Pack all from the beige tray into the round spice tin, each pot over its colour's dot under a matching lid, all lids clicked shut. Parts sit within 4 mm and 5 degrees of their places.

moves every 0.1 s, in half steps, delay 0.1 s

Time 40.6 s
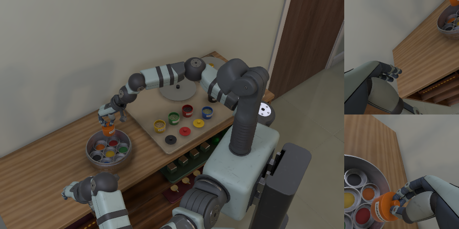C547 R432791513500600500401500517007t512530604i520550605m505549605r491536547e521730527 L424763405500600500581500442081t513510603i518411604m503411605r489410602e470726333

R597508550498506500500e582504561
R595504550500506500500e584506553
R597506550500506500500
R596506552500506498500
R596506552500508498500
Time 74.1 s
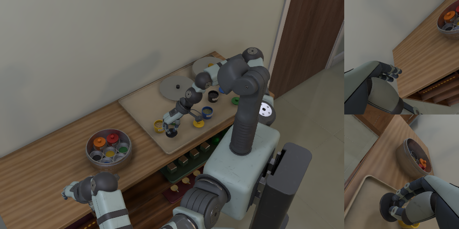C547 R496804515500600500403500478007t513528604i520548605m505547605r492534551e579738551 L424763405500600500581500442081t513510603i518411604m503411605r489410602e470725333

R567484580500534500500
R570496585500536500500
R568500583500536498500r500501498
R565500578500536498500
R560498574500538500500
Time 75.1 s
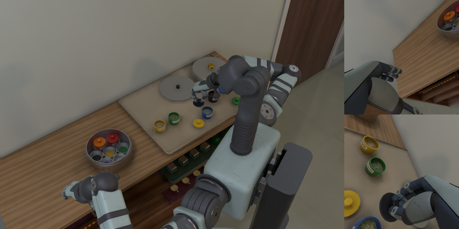C547 R528799555500600500409500542007t513528604i520548605m505547605r491536547e616751537 L424763405500600500581500442081t513510603i518411604m503411605r489410602e470725333

R556498567502536500500
R556498567502538500500
R553500560500536498500
R544498554500530498500
R532498537500522500500
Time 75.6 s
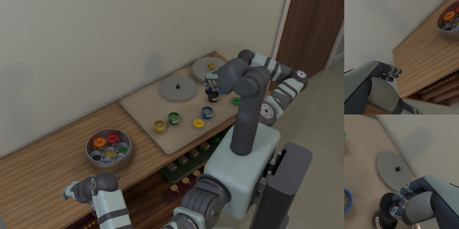C547 R543799573500600500429500570007t513528604i520548605m505547605r491536547e622753533 L424763405500600500581500442081t513510603i518411604m503411605r489410602e470725333

R515498516
hold
R500498498
hold
R500508498
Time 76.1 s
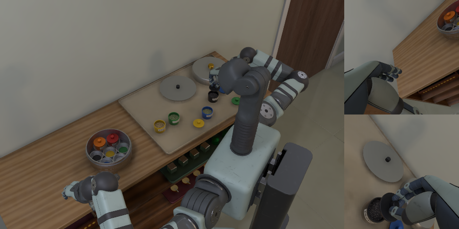C547 R547799578500600500436500577007t513528604i520548605m505547605r491536547e622754532 L424763405500600500581500442081t513510603i518411604m503411605r489410602e470725333

R499524498
R500536498
R500538498
R500532498502500500500
R500524498
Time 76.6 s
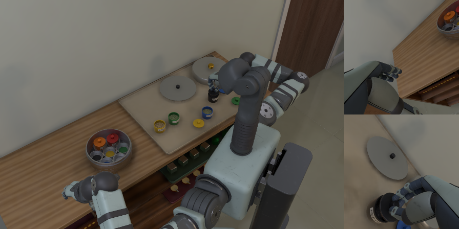C547 R547807578500600500436500577007t513528604i520548605m505547605r491536547e623754531 L424763405500600500581500442081t513510603i518411604m503411605r489410602e470725333

R500520498
R502520499
R502518499
hold
hold
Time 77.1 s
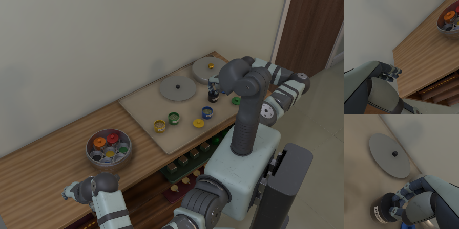C547 R547810578499600501436499577007t512527604i520547605m505547605r491536547e624755531 L424763405500600500581500442081t513510603i518411604m503411605r489410602e470725333

hold
R502500499
R502482499
R502458500498498500500
R499434498500496500500
R487418485500490500500
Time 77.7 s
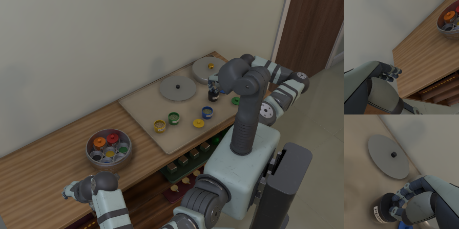C547 R547804578500600500435500576007t512527604i520547605m505547605r491536547e623754532 L424763406500600499581500442081t513510603i518411604m503411605r489410602e470725333

R467416474500484500500
R442442459500478500500
R419474445500474500500
R408494437500472500500
R409498435500474500500
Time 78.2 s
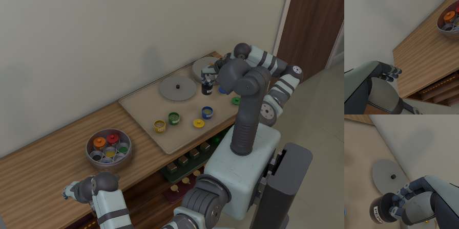C547 R535790570500600500424500565007t512527604i520547605m505547605r491536547e616749538 L424763405500600500581500442081t513510603i518411604m503411605r489410602e470725333

R409500435500474500500
R409498435500476500500
R407498434500478500500
R406498436500480500500
R408500437500482502500
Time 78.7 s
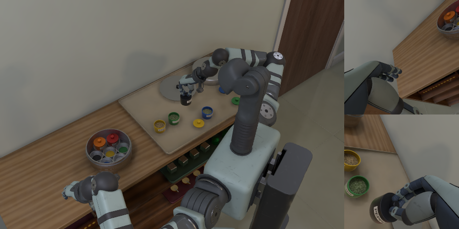C547 R509790553500600501411500546007t512527604i520547605m505547605r491536547e597739547 L424763405500600500581500442081t513510603i518411604m503411605r489410602e470725333

R411500435500482502500
R411498435500484500500e398476506
R408498437500484500500e393480499
R408498437500484502500e395484491
R408498437500484502500e399486484
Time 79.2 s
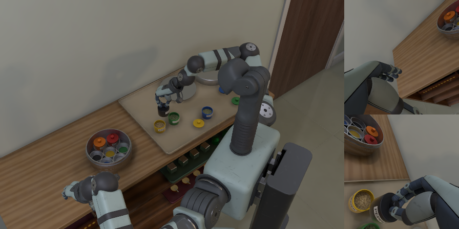C547 R484790536501600501405500531007t512527604i520547605m505547605r491536547e570731550 L424763405500600500581500442081t513510603i518411604m503411605r489410602e470726333

R410498437500486500500e399488475
R411498435500488500500t502511497m500495498e399490467
R410498437500488502500e406496463
R410498437500488502500e408498455
R412498437500490502500e410498447
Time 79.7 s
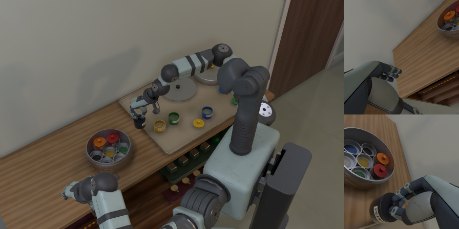C547 R459790519500600500402500518007t513528604i520548605m506547606r491536547e543728543 L424763405500600500581500442081t513510603i518411604m503411605r489410602e470725333

R410498437500492500500e412502439
R410498437500492500500
R410498437500492502500
R410498437500494502500
R416498440500494502500
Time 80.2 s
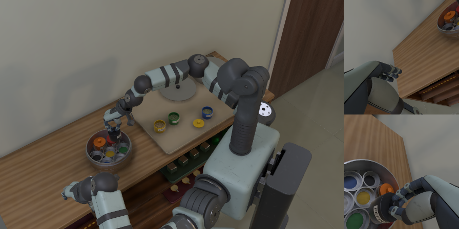C547 R434790502501600500401501510007t513528604i520548605m506547606r491536547e520728525 L424763405500600500581500442081t513510603i518411604m503411605r489410602e470725333

R428498450
R445498464501496502500
R472498481
hold
hold
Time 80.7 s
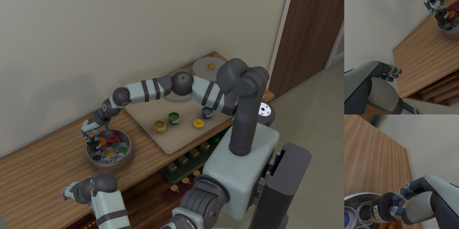C547 R416791490500600501400500506007t513528604i520548605m506547606r491536547e506730505 L424763405500600500581500442081t513510603i518411604m503411605r489410602e470725333

hold
hold
hold
R504524501499500504500
R508550502501500506500
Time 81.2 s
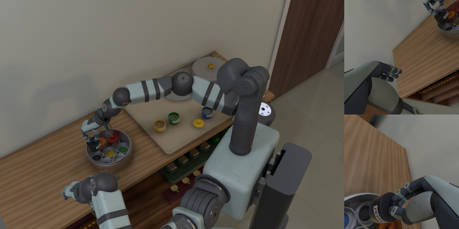C547 R416791490500600501400500506007t513528604i520548605m506547606r491536547e506730505 L424763405500600500581500442081t513510603i518411604m503411605r489410602e470725333

R509562504501500506500e501544521
R505556503501500506500
R504544501499500504500
R502528499
R502522499
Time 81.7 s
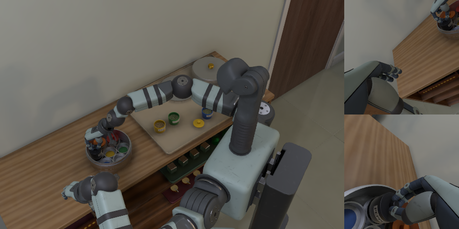C547 R416805491495600501400495506007t513528604i520548605m506547606r491536547e507739510 L424763405500600500581500442081t513510603i518411604m503411605r489410602e470725333

R504522501
R504514501
hold
R504498501t500510497m499495497
hold
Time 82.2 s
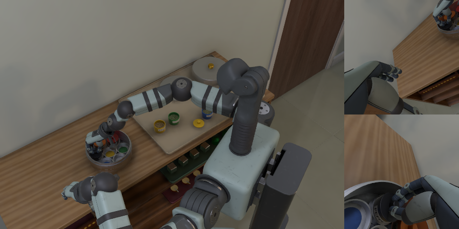C547 R416809491495600500400495506007t513528604i520548605m506547606r491536547e507742510 L424763405500600500581500442081t513510603i518411604m503411605r489410602e470725333

hold
hold
R503498503
hold
R503498503
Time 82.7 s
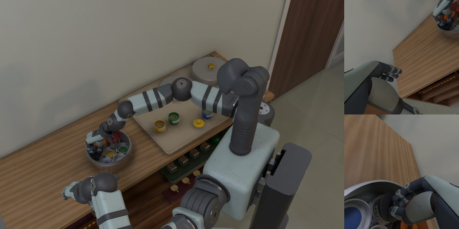C547 R416809491495600500400495506007t513528604i520548605m505547605r491536547e507742510 L424763405500600500581500442081t513510603i518411604m503411605r489410602e470725333

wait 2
Rt500505499i499497499m500498499
Rt499500500i500499500m500499500
Rt500499500i500501500m500501500
hold
Rt500499500i500501500m500501500
Rt500499500i500501500m500501500
Rt500498500i500502500m500502500
Rt500499500
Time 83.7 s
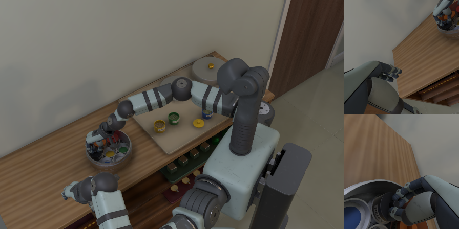C547 R416809491495600500400495506011t513526604i521550606m505549606r491536547e507742510 L424763405500600500581500442081t513510603i518411604m503411605r489410602e470725333

hold
Rt500502500
R504496501t500499500i500502500m500502500
R504494501
R504488501
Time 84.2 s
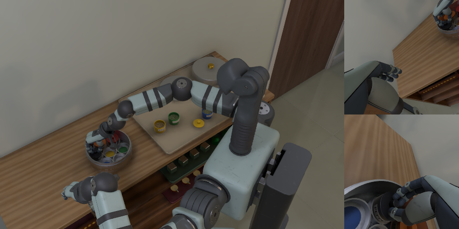C547 R417809491495600501400495506014t513525604i521552606m505551605r491536547e507741510 L424763405500600500581500442081t513510603i518411604m503411605r489410602e470725333

R504480499i500502500m500503500r500499503
R508466502t500499500i499503500m500504500r500499504
R517452506t500496500i499505500m500506500r500499504
R543450517500498500500r500499505
R577466531500496500500r500499504e552474574 L504498501
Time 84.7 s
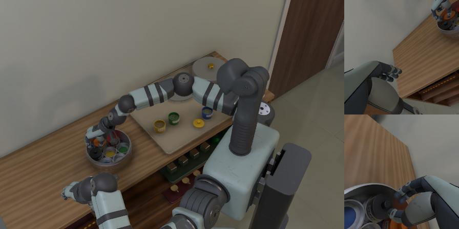C547 R419801492495600500400495506022t513522604i520557606m505557605r492535551e508737512 L424763405500600500581500442081t513510603i518411604m503411605r489410602e470725333

R599482543500494498500r500499504e569488589
R606492546499494498500e574494584
R605498544499494498500
R607500544
R605500542500496498500
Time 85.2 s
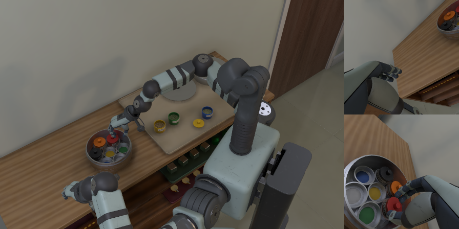C547 R444797503496600500400496501026t513520604i520559606m505558605r492534555e527732533 L424763405500600500581500442081t513510603i518411604m503411605r489410602e470725333

R607500544500496498500
R605498544
R607500544499498498500e600512539
R605500544499496496500e604516531
R605500544501494496500
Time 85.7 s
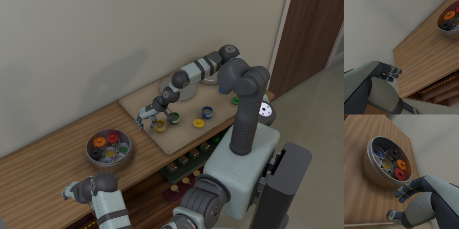C547 R472798514497600500400497498026t513520604i520559606m505558605r492534555e553732547 L424763405500600500581500442081t513510603i518411604m503411605r489410602e470726333

R605498544500494498500
R605498544500494498500
R605498544
R605500544500498498500
R603502544
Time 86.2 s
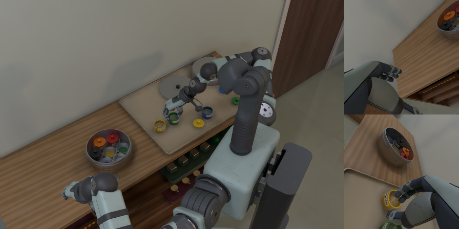C547 R500797526498600500400498494026t513520604i520559606m505558605r492534555e586738550 L424763405500600500581500442081t513510603i518411604m503411605r489410602e470726333

R603504544499502498500
R597518540499506498500
R586540535500506498500
R562556525500504498500
R530562511
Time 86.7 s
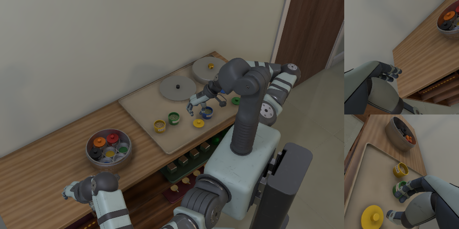C547 R525804537499600500400499497026t513520604i520559606m505558605r492534555e615749539 L424763405500600500581500442081t513510603i518411604m503411605r489410602e470725333

R508548502
R500524500
hold
hold
hold
